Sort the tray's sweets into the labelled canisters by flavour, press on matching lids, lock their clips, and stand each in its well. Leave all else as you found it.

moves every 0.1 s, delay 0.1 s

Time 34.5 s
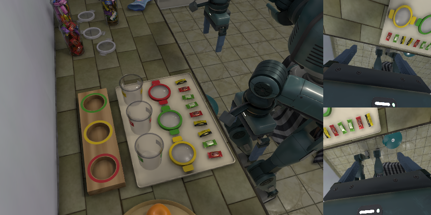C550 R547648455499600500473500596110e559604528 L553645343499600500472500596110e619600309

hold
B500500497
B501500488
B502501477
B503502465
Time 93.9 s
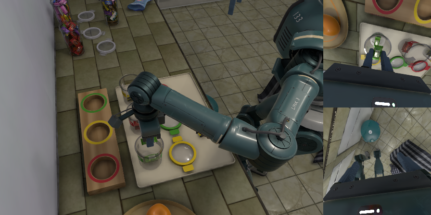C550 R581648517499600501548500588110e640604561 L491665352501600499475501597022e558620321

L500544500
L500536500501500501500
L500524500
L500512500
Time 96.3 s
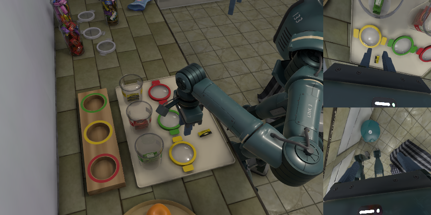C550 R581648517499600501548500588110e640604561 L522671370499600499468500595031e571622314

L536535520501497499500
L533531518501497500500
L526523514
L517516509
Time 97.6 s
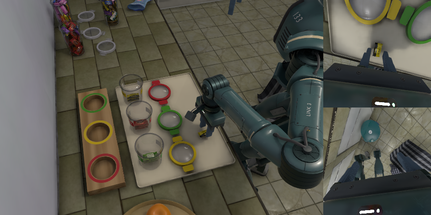C550 R581648517499600501548500588110e640604561 L538688379500600500461500592035e573622314

L501511499500495500500
L500508500500496500500
hold
L500501500
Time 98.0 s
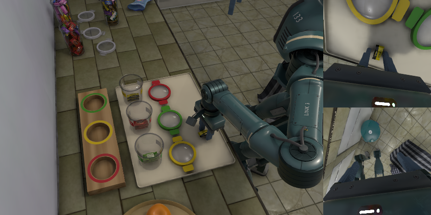C550 R581648517499600501548500588110e640604561 L538692379500600500456500590035e572621314

hold
hold
L500500500500500500482
hold
hold
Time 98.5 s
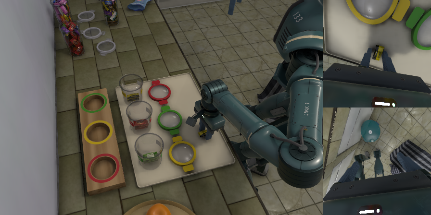C550 R581648517499600501548500588110e640604561 L538692379500600500456500590023e572621314

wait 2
L500500500500500500492
L499493500
L498480501
L491470506500501500500
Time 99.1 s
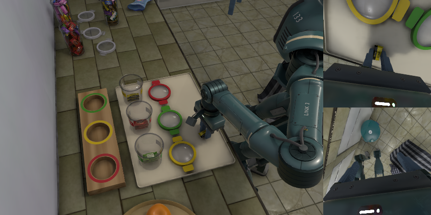C550 R581648517499600501548500588110e640604561 L538690379500600500456500590022e573621314

L479467514500502500500
L468469520500503500500
L462473523500504500500
L459477525500504500500
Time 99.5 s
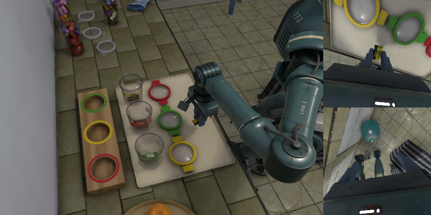C550 R581648517499600501548500588110e640604561 L528676386500600500459500591022e560621320

Re500500500 L459478525500504500500e462491528
L459479525500504501500
L458481526500503501500
L457485527500504500500
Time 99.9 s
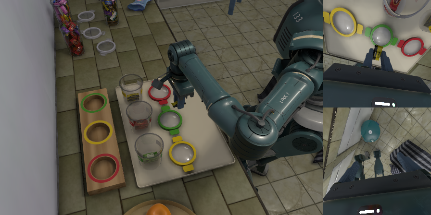C550 R581648517499600501548500588110e640604561 L510666397500600500464500593022e544617333

L456489527500504501500
L455493527500504501500
L455496527500504501500e477492540
L456499526500504501500
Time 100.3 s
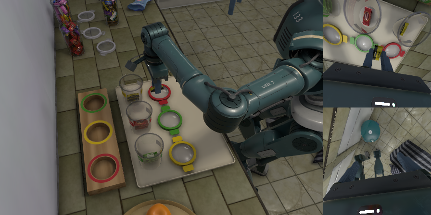C550 R581648517499600501548500588110e640605561 L490661409501600500470501595022e532614351

L459500525500503501500
L466501521500503501500
L474501515
L484501508500501501500
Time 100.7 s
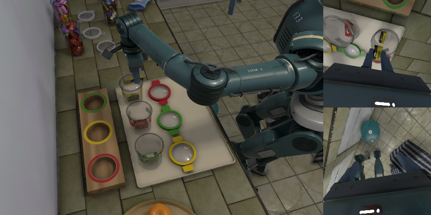C550 R581648517499600501548500588110e640605561 L474661419501600500475501597022e526613367

hold
L499500500
hold
hold
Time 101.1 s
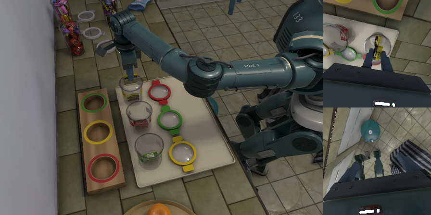C550 R581648517499600501548500588110e640605561 L471661420500600500475500597022e526613369

L500515500
L500530500
L500542499
L500544499
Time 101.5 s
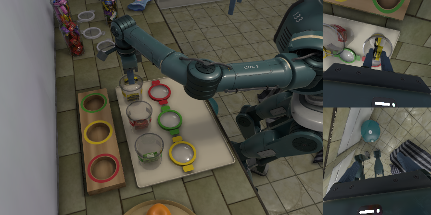C550 R581648517499600501548500588110e640605561 L471669420500600500475501597022e525618368

L500537500
L500525500
L500512500
L500503500
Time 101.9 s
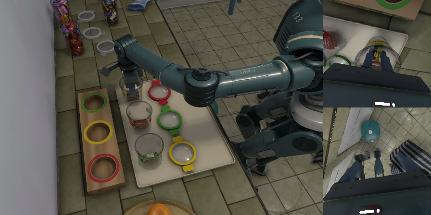C550 R581648517499600501548500588110e640605561 L471684420500600499475501597022e525623368

hold
hold
L500500500500500500510
L500500500500500500509
hold
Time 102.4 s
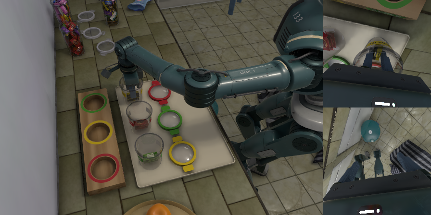C550 R581648517499600501548500588110e640605561 L471684420500600500475500597031e525623368

hold
L500493500
L500482500
L500469500
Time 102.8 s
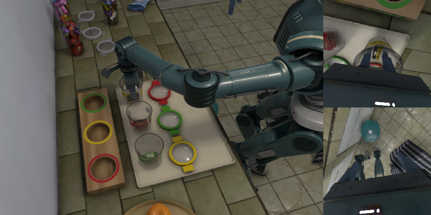C550 R581648517499600501548500588110e640605561 L471682420500600500475500597031e525621368

L500459500
L504459501
L510467504e502483497
L511479504
